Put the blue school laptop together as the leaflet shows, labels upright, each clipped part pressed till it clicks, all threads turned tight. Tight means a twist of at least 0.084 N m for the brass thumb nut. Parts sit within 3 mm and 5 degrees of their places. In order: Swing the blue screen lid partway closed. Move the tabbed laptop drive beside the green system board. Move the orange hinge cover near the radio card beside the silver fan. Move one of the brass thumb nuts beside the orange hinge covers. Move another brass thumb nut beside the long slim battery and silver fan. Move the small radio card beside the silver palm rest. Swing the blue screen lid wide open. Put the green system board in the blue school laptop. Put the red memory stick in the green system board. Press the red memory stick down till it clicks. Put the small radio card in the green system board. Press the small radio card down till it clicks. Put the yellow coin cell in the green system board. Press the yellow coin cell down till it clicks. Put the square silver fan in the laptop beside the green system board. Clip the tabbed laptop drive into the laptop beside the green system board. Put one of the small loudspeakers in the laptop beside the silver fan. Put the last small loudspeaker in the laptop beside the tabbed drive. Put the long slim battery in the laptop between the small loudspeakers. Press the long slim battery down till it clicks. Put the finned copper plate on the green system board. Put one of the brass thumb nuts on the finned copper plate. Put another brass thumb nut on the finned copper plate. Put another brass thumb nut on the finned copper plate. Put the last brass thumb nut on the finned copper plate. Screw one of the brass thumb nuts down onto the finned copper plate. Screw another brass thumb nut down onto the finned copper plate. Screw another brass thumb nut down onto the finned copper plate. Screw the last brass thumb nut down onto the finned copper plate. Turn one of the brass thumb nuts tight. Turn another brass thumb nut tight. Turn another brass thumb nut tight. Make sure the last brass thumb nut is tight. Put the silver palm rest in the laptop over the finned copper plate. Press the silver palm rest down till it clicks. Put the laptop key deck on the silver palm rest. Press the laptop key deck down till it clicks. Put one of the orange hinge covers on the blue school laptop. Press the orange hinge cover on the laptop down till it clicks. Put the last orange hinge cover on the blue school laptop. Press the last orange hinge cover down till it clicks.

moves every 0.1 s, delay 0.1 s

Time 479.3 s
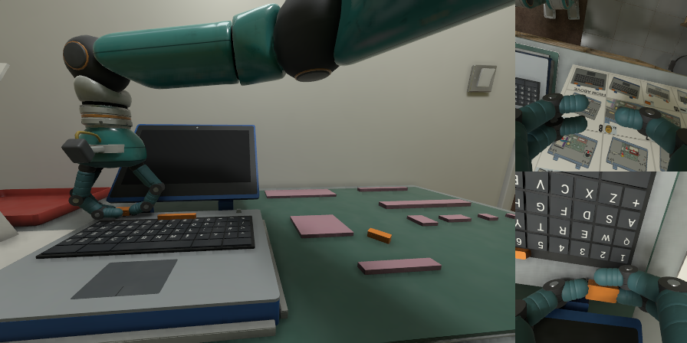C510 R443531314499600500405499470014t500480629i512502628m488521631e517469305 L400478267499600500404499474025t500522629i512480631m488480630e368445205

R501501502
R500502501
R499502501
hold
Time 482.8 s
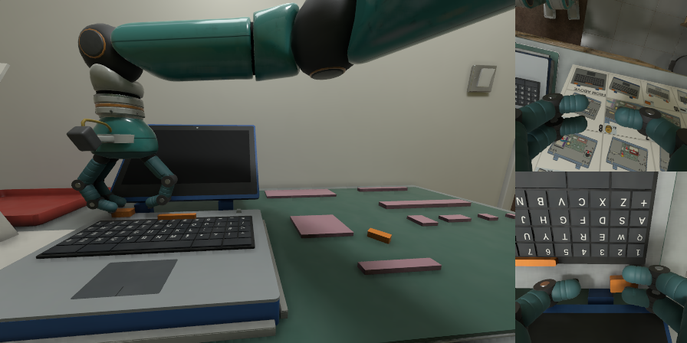C510 R448527314500600500401500485038t500472629i512528631m488527631e523467308 L400478267499600500404499474025t500522629i512480631m488480630e368445205

R500501500
hold
hold
R500502499
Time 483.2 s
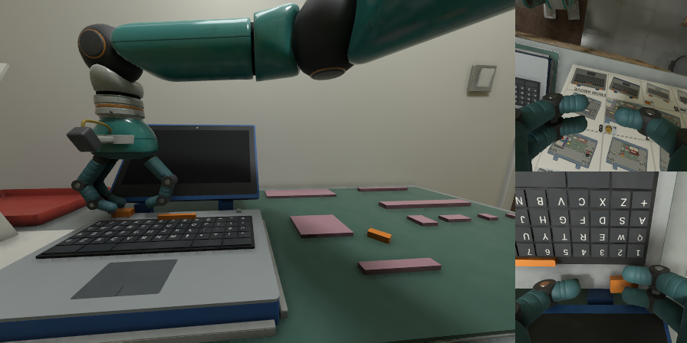C510 R448527314500600500401500485038t500472629i512528631m488527631e523467308 L400478267499600500404499474025t500522629i512480631m488480630e368445205

R500504499500499500500
R500506499
R500507500
R500508500
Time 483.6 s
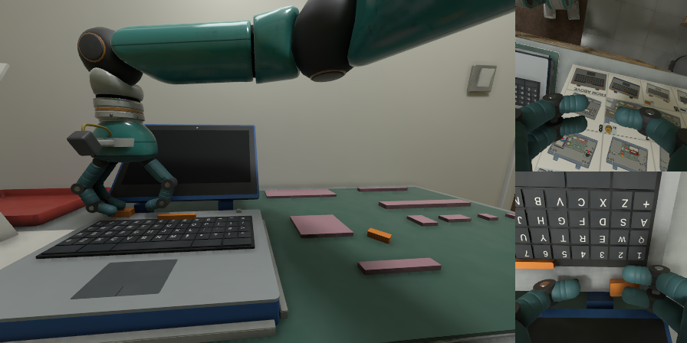C510 R448529314499600500401499484038t500472629i512528631m488527630e523468308 L400478267499600500404499474025t500522629i512480631m488480630e368445205

R501510500
R502512500
R502513500
Rm500503506
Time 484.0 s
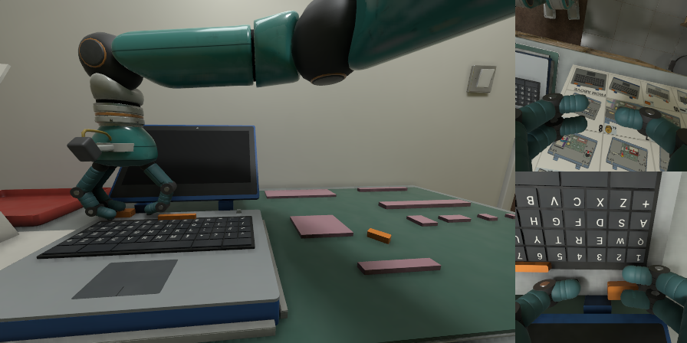C510 R447530314498600500401498484037t500472629i512528631m488525626e523470308 L401478267499600500404499474025t500522629i512480631m488480630e368445205

hold
R503505500m500504508
R503499500
R502494500m500504508
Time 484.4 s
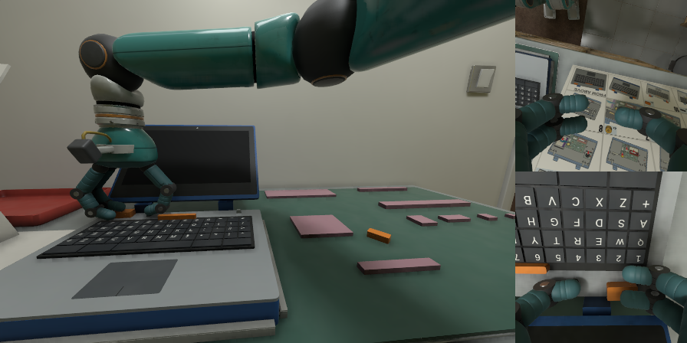C510 R447530314498600501401498484038t500472629i512528631m488526628e523469308 L400478267499600500404499474025t500522629i512480631m488480630e368445205

R501490500m500504506
R500487500e499490499
R500487500m500499498e500489499
R500490500m500498496
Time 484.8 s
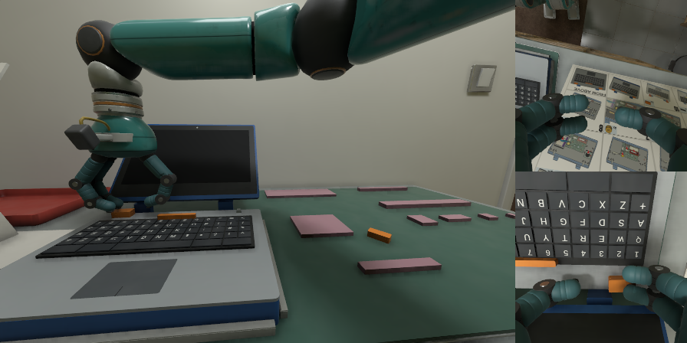C510 R448525314499600500401499484040t500472629i512528631m488530635e523465308 L400478267499600500404499474025t500522629i512480631m488480630e368445205

R500494501
Rm500499498
R500499500
hold
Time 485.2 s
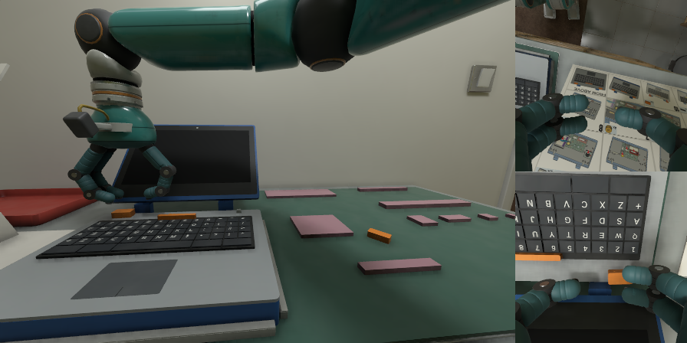C510 R448523314500600500401500484038t500472629i512528631m488527631e523465308 L400478267499600500404499474025t500522629i512480631m488480630e368445205

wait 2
R498501499 B500500498
R495501498500499500500 B500500495
R493500496500498500500 B500500491
R491499495500498500500 B500500487
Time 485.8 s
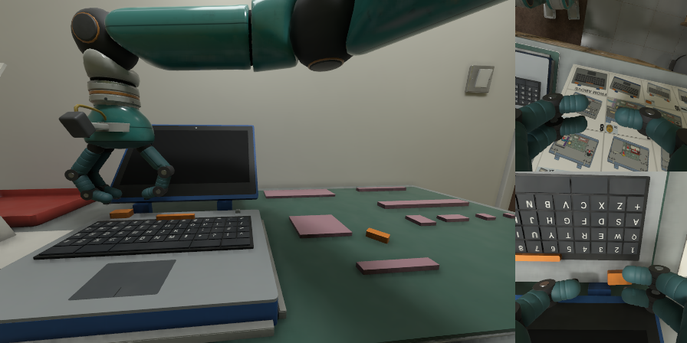C510 R447523313500600500402500483038t500472629i512528631m488527631e521465307 L400478267499600500404499474025t500522629i512480631m488480630e369445206

R488500494500497500500 B500501484
R486500493500496500500 B499501482
R485500491500496500500 B499500481
R485500491500496500500 B500500479
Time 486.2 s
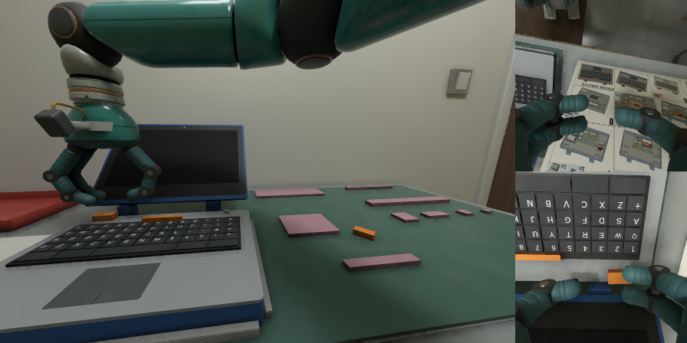C510 R442523311500600500402500479038t500472629i512528631m488527631e517465304 L400478267499600500404499474025t500522629i512480631m488480630e368445205

R485500491500496501500 B500501479
R485501491500496501500 B499501479
R485500490500496500500 B499500480
R487499491500496500500 B500500481
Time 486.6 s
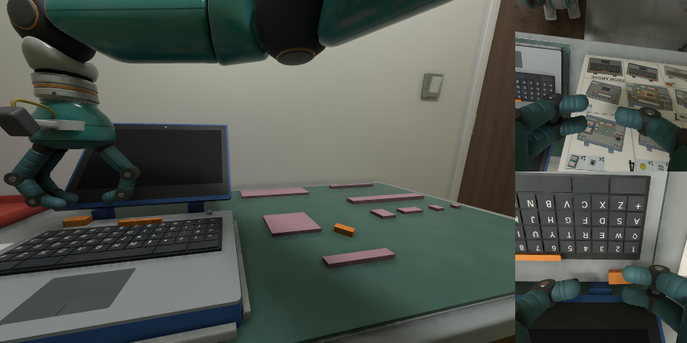C510 R435523306499600499404499472038t500472629i512528631m488527631e510465299 L400478267499600500404499474025t500522629i512480631m488480630e369445206

R489500493500497500500 B500500484
R491501495500498500500 B500500487
R493500495501498500500 B500500490
R496500496 B500501493
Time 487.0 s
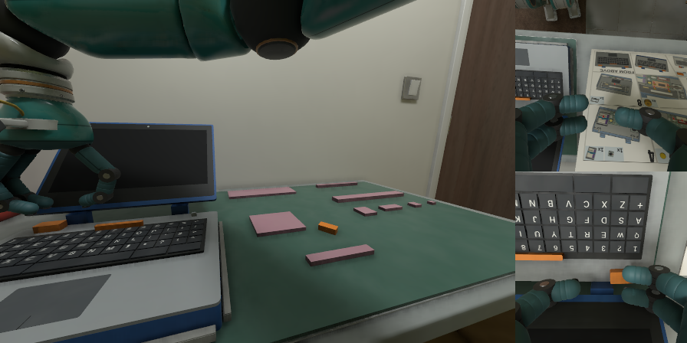C510 R430523303500600499405499468038t500472629i512528631m488527631e505466295 L400478267499600500404499474025t500522629i512480631m488480630e369445206

R498500498
hold
hold
hold
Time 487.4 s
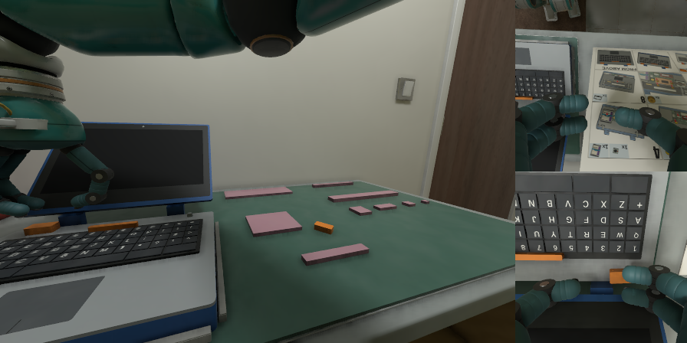C510 R429523302500600500406500467038t500472629i512528631m488527631e504466295 L400478267499600500404499474025t500522629i512480631m488480630e369445205

R509500499500494500500t500499500i500501500m500501500
R520501498500488500500
R533502498500481500500
R543502497500474500500
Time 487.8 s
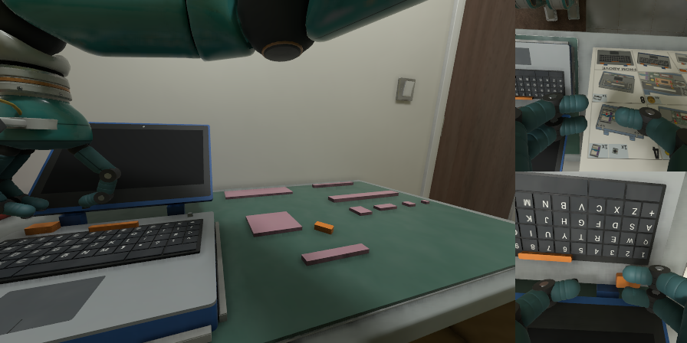C510 R433523302499600501409500459040t500471629i512528631m488527631e509466299 L400478267500600500404499474025t500522629i512480631m488480630e369445205

R549502496499470499500
R552502495499469499500e547500522
R553503495500468499500e549499519
R553503495500467499500e549501515
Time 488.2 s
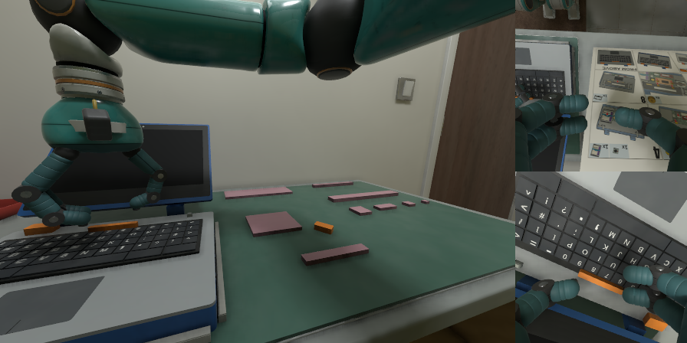C510 R457524300499600501439500421040t500471629i512528631m488528631e534467312 L400478267500600500404500474025t500522629i512480631m488480630e368445205

R553503495499467499500e549502511
R553502496499468499500
R554503496499468499500
R554502497500468499500
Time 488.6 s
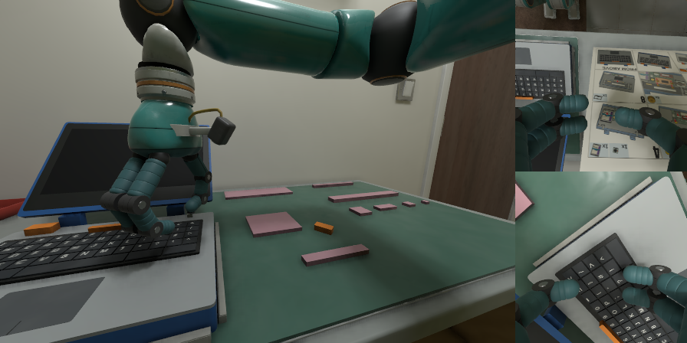C510 R480526298499600500484500401040t500471629i512528631m488528631e557468316 L401478267500600500404500474025t500522629i512480631m488480630e368445205

R553502500500467499500
R552502504500466499500
R551502511499466499500
R550503518499466499500e553494485
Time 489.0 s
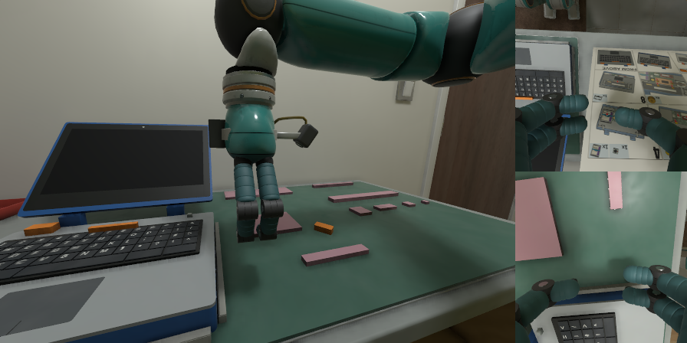C510 R504526299499600500534501406040t500471629i512528631m488528631e580467313 L400478267500600500404500474025t500522629i512480631m488480630e368445205

R547503525500466500500e550493481
R544502530500467500500e542495480
R540502532500469500500e534495481
R535505529500472499500e527497484
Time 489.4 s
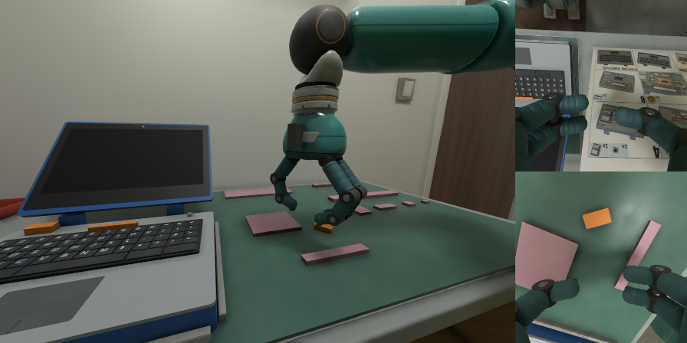C510 R521527309499600499571500429040t500471629i512528631m488528631e596465307 L401478267499600500404500474025t500522629i512480631m488480630e368445205

R523508520501481499500
R511511510501490500500
R504509504
R501503501
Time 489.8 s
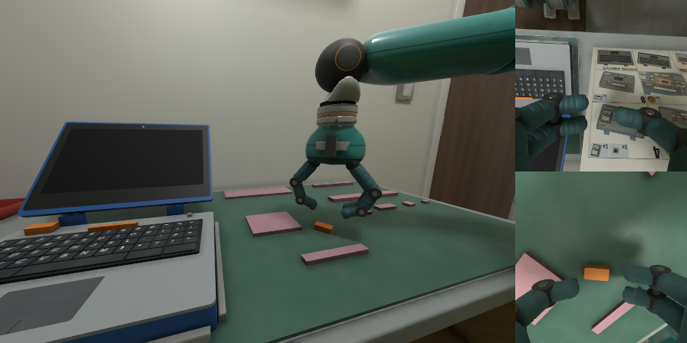C510 R532531318500600499589500454040t500471629i512528631m488528631e605465302 L400478267499600500404499474025t500522629i512480631m488480630e368445205

hold
hold
R498503500
R497507501
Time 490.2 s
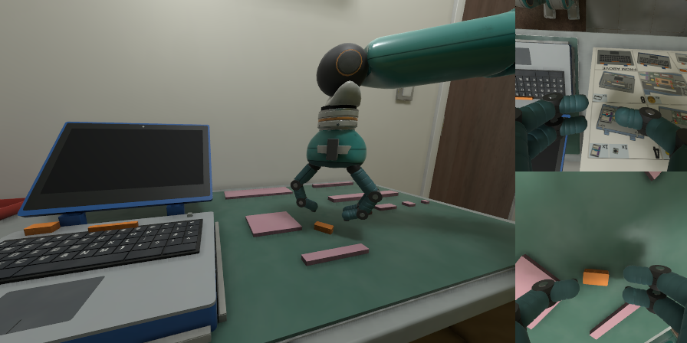C510 R532532318500600500589500454040t500471629i512528631m488528631e604466302 L400478267499600500404499474025t500522629i512480631m488480630e368445205

R497508501500499500500
R497507501
R498504500
hold
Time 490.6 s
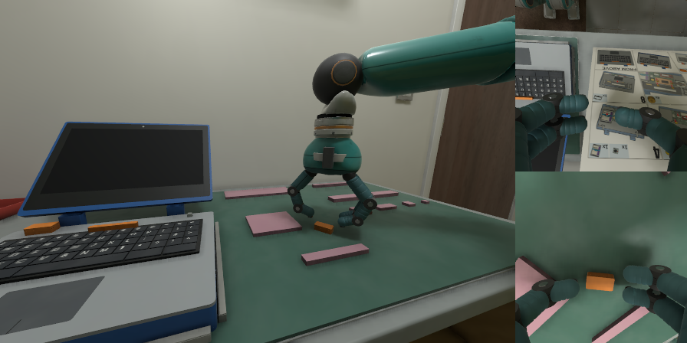C510 R531535319500600499589500454040t500471629i512528631m488528631e603467303 L400478267499600500404499474025t500522629i512480631m488480630e368445205

hold
R500501500
R500504500
R500506500500500499500
R500506500
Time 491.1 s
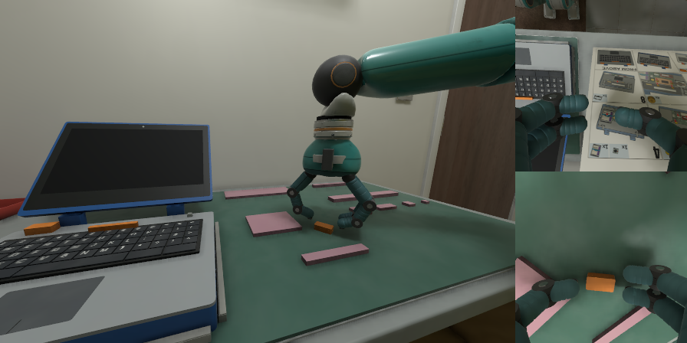C510 R530536319500600500589500454040t500471629i512528631m488528631e603468303 L401478267499600500404499474025t500522629i512480631m488480630e368445205

R500505500
R500505501
R501505501
R501505500
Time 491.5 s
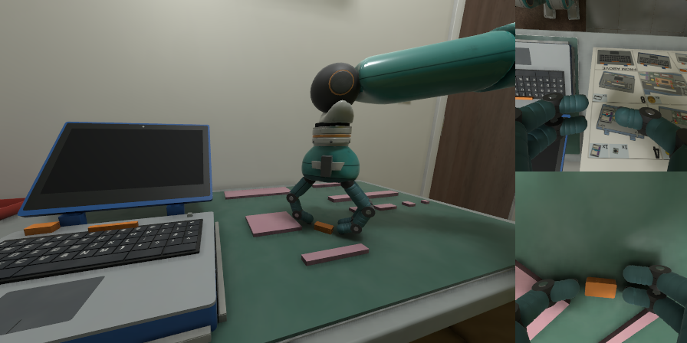C510 R530538319501600500589499454040t500471629i512528631m488528631e603469304 L400478267499600500404499474025t500522629i512480631m488480630e368445205

R500505500
R500500500
Ri500500501
hold
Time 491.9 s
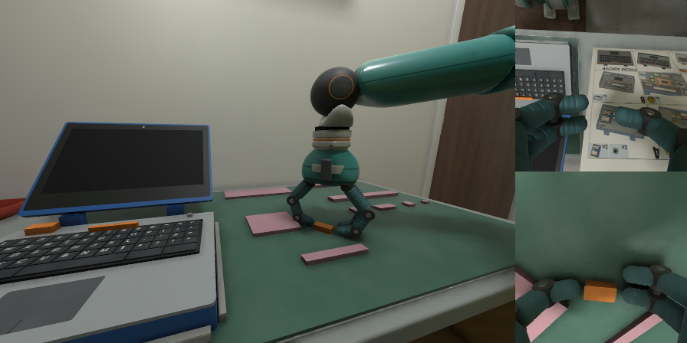C510 R531539319501600499589499454040t500471629i512528630m488528630e603469304 L400478267499600500404499474025t500522629i512480631m488480630e368445205

hold
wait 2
Rt500505500i500495500m500495500
hold
Ri500495500m500495500
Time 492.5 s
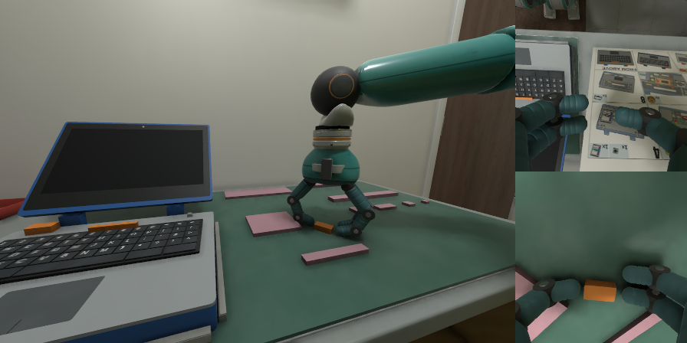C510 R531539319501600500589499454036t500473629i512527631m488526631e603469304 L400478267499600500404499474025t500522629i512480631m488480630e368445205

Rt500503500i500495500m500495500
Ri500495500m500495500
Rt500502500i500495500m500495500
Rt500503500i500495500m500498500
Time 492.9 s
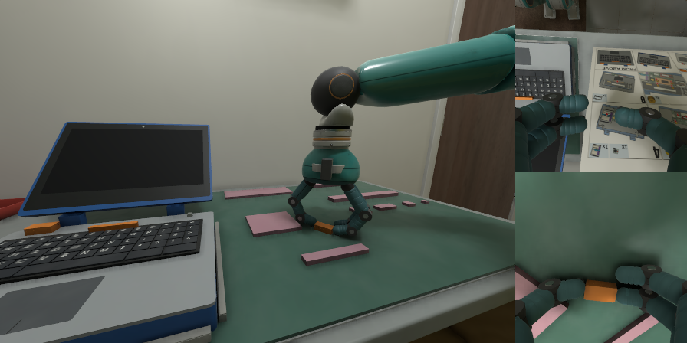C510 R531539319501600500589499454027t500477629i512521631m488520631e603469303 L400478267499600500404499474025t500522629i512480631m488480630e368445205

Rt500498500i500495500m500501500
R500501500i500495500m500501500
R500502500i500495500
R500503500i500495500
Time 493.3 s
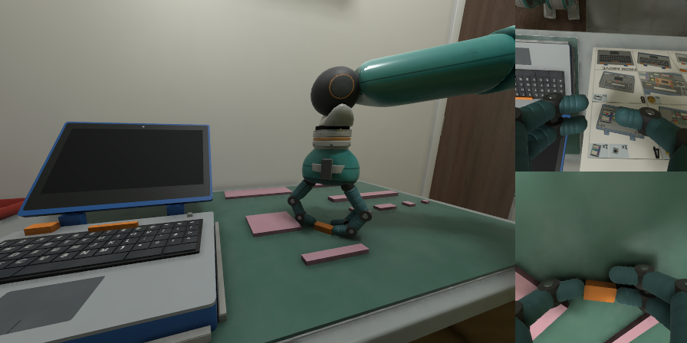C510 R531539319501600500589499454025t500475629i512514630m488520630e603470304 L400478267499600500404499474025t500522629i512480631m488480630e368445205

Ri500495500
Ri500495500
R499502500i500495500
Ri500495500
Ri500495500
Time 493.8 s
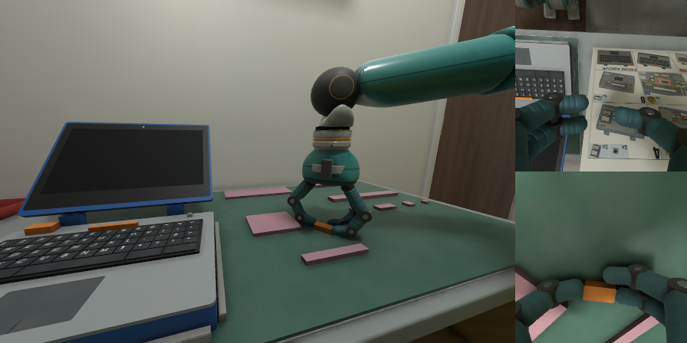C510 R531539319501600500589499454022t500475629i512509630m488521630e603470304 L400478267499600500404499474025t500522629i512480631m488480630e368445205

R500501500t500504500i500501500m500499500
Rt500506499i500499499m500497499
Rt500508498i500498498m500495499
R500502500t500507498i500496498m500494498
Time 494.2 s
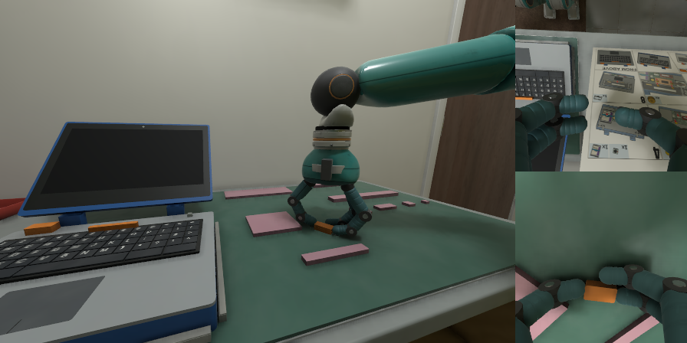C510 R531539319500600500589499454019t500478629i512507630m488521630e603470304 L400478267499600500404499474025t500522629i512480631m488480630e368445205

Rt500506498m500493498
hold
Rt500506498
Ri500499500
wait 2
R500492500
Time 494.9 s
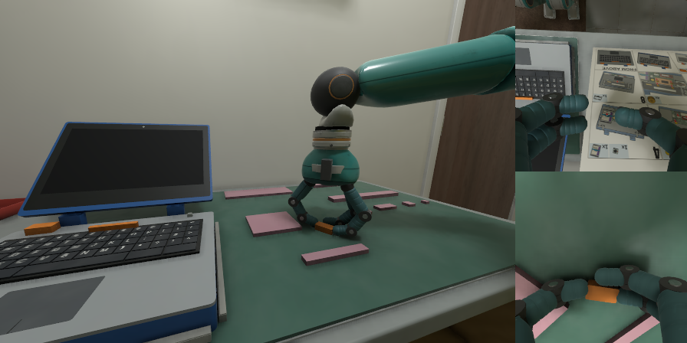C510 R531539319500600500589499454015t500480629i512503628m488521630e603470304 L400478267499600500404499474025t500522629i512480631m488480630e368445205

R499482500500501500500
R495471500501505500500
R490465499500510500500
R482459499500518500500
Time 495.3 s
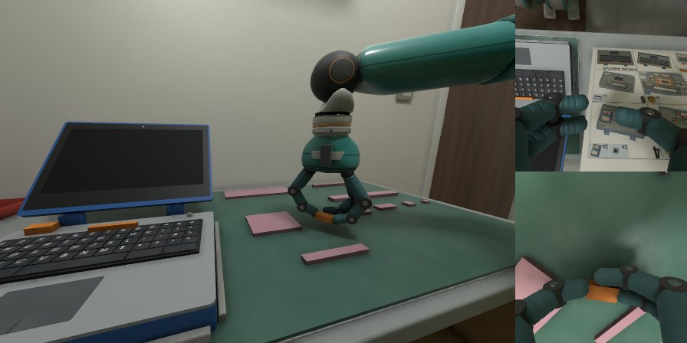C510 R529530319500600500586500450015t500480629i512502628m488521631e601465304 L400478267499600500404499474025t500522629i512480631m488480630e368445205

R476456498499526500500
R471455498499530500500e474481512
R470455498500532500500e471478511
R469454498500533500500e471476509
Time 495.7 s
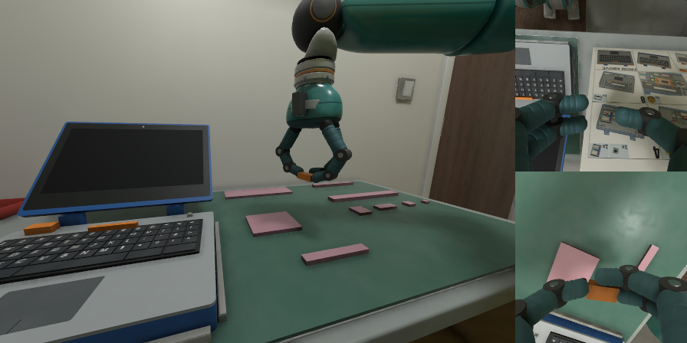C510 R520513318500600500565499424015t500480629i512502628m488521631e594459308 L400478267499600500404499474025t500522629i512480631m488480630e368445205

R469456498500534500500
R467464498499536500500
R464475498500538500500
R463496498500540500500
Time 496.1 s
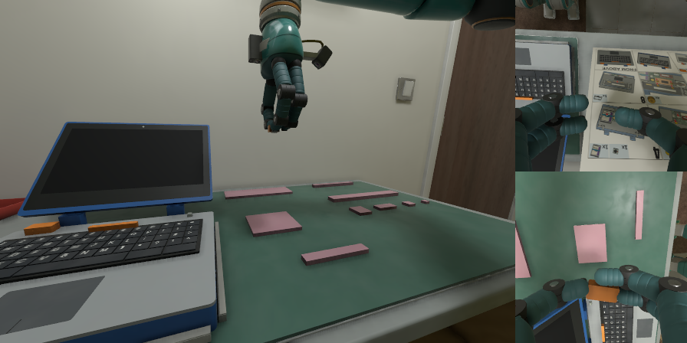C510 R507494317500600500519500402015t500480629i512502628m488521631e580450311 L400478267499600500404499474025t500522629i512480631m488480630e368445205

R464517498500540500500e469498505
R467533498500537501500
R469541499500535501500
R470546499500534500500
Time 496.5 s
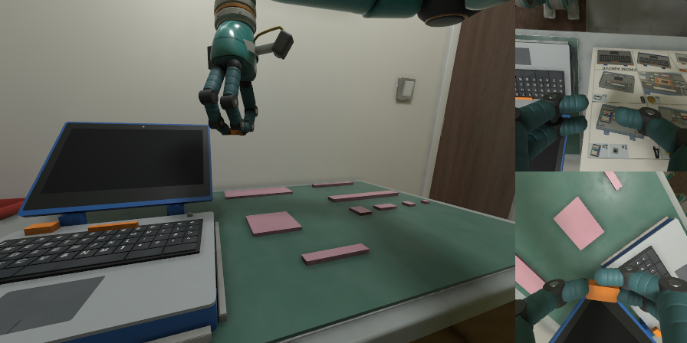C510 R491499316500600500461500408015t500480629i512502628m488521631e565449314 L400478267499600500404499474025t500522629i512480631m488480630e369445205

R470546499501533500500
R472544498501531500500
R475540498500528501500e476519501
R481530499500522501500e482514500
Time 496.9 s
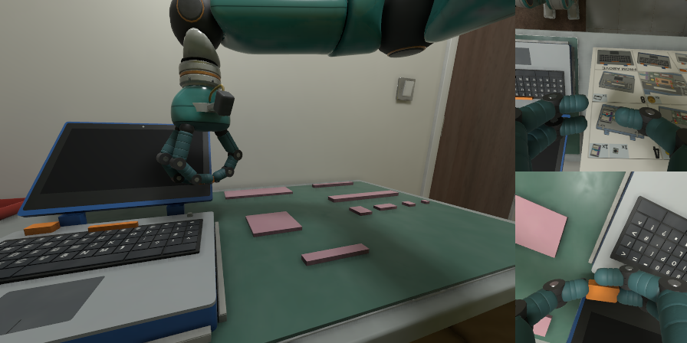C510 R476521315501600499419500442015t500480629i512502628m488521631e550460315 L400478267499600500404499474025t500522629i512480631m488480630e369445205

R487519500500514501500m500491497e488509499
R494509500501507501500
hold
R500501500500500500500
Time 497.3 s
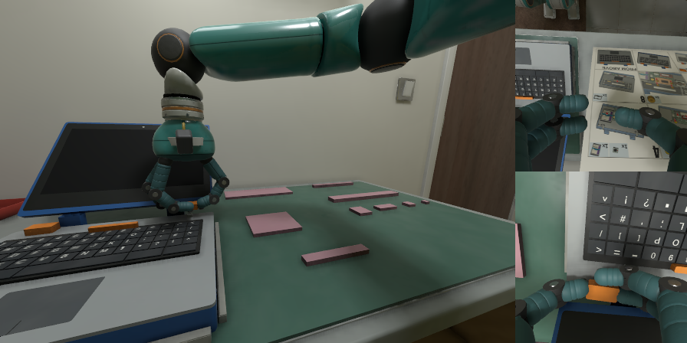C510 R472529315500600500409500458015t500480629i512502628m488521631e546463315 L401478267499600500404499474025t500522629i512480631m488480630e369445205

hold
hold
R500500500
R501502500500497500500
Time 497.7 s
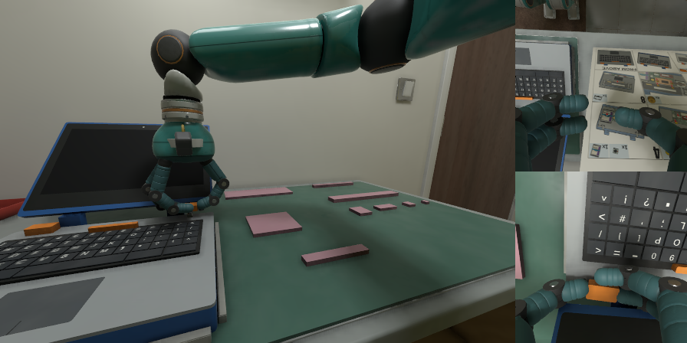C510 R471529315500600500409500458015t500480629i512502628m488521631e546463315 L401478267499600500404499474025t500522629i512480631m488480630e368445205

R501504500500495499500
R500504500
R499503500500499500500
R500503500
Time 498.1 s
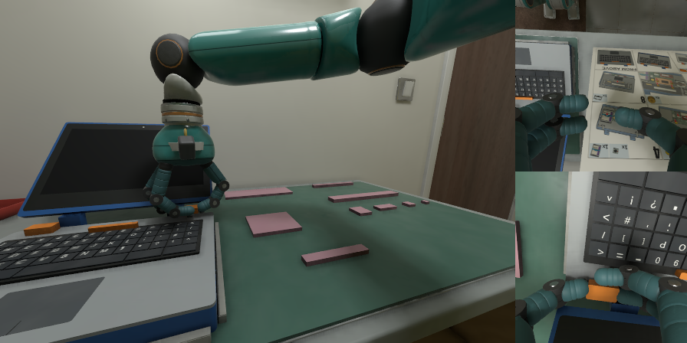C510 R472530315501600500411500454015t500480629i512502628m488521631e546464315 L400478267499600500404499474025t500522629i512480631m488480630e368445205

R500503499
R500503500
R500503500
R500502500
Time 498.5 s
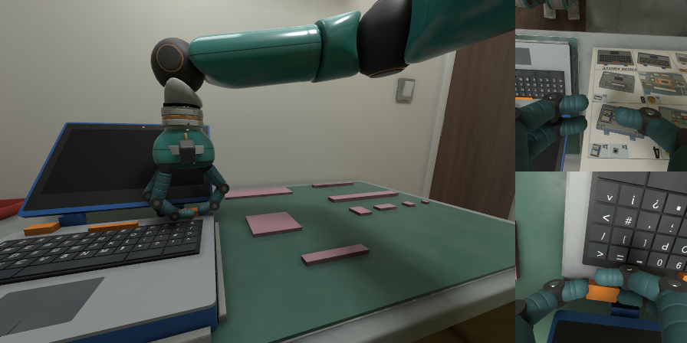C510 R472531315500600500411500454015t500480629i512502628m488521631e546464315 L400478267499600500404499474025t500522629i512480631m488480630e368445205

hold
hold
Rt500502499m500495498
Rt500500501m500499500
Rt500498500i500502500m500501500
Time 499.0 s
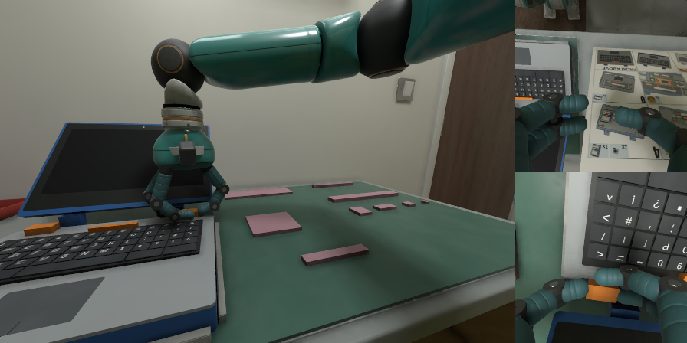C510 R472532315500600500411500454015t500480629i512502628m488521631e546465315 L400478267499600500404499474025t500522629i512480631m488480630e368445205

Rt500497500i500503500m500503500
Rt500496499i500505500m500504500
Rt500493500i500513501m500508500
Rt500494500i500519502m500511501
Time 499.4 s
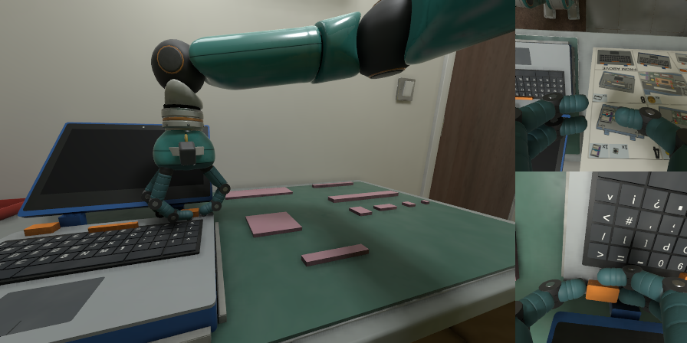C510 R472532315500600500411500454022t500476629i512506628m488524631e546465315 L401478267499600500404499474025t500522629i512480631m488480630e368445205

Ri500518502m500511501
Rt500499500i500514502m500509501
Ri500511501
Ri500509501
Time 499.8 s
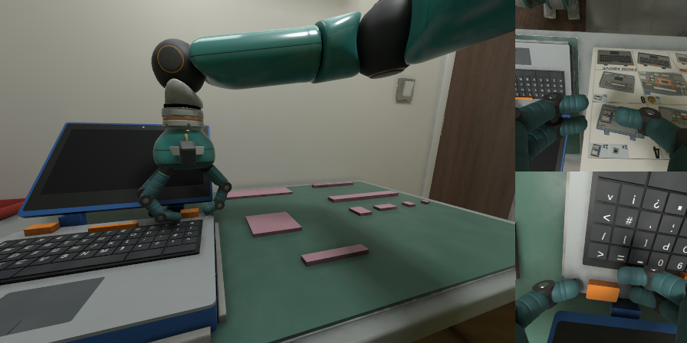C510 R472531315500600500411500454042t500471629i512525629m488535631e546465315 L401478267499600500404499474025t500522629i512480631m488480630e368445205

Ri500508502
Rm500501500
Rm500499500
Rm500498500
Ri500503503m500495499
R500499500m500493499
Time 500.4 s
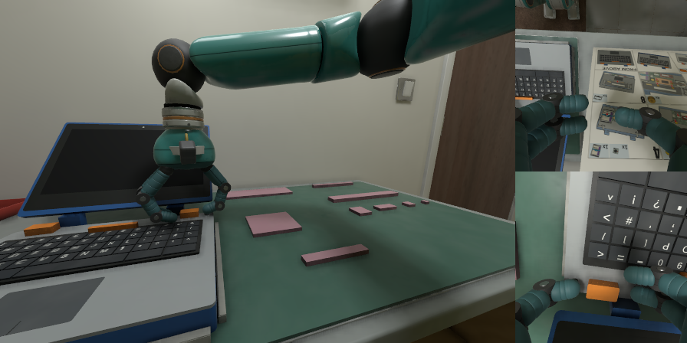C510 R472531315500600499411500454043t500472629i512529629m488535631e546465315 L401478267499600500404499474025t500522629i512480631m488480630e368445205

R500493500m500492499
R503490500500502499500
R509491501500507499500i500498500m500497500
R513495502500510500500i500496499
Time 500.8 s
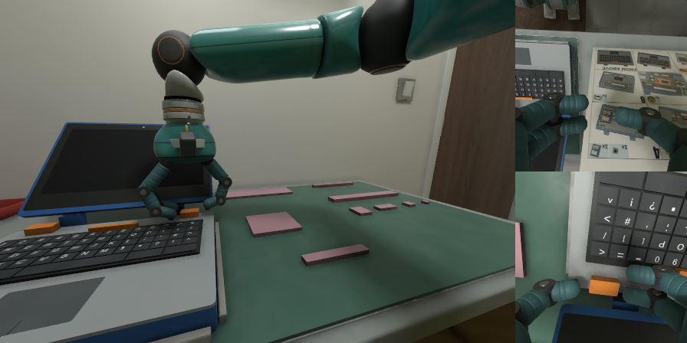C510 R474528315501600499409501458041t500472629i512531632m488527631e548463315 L400478267499600500404499474025t500522629i512480631m488480630e369445205

R512497502500509500500
R508499501500506500500
Ri500499499
hold
